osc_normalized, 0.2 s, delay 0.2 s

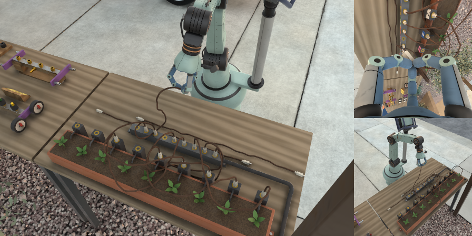R 439 33 1186, 27 -10 -96, 89 -35 29, 5, tips 0 -10 129, 9 4 132, -10 4 132. Base. Camera 1097 352 1908, -57 -30 -77, -43 90 -3

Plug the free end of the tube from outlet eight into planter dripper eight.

[0.205, -0.271, 0.068, -0.042, -0.138, 0.081, 1.00, 0.000, 0.000, 0.000, -0.005, -0.005, 0.008, 0.000, 0.000, 0.000, 0.000, 0.000, 0.000]
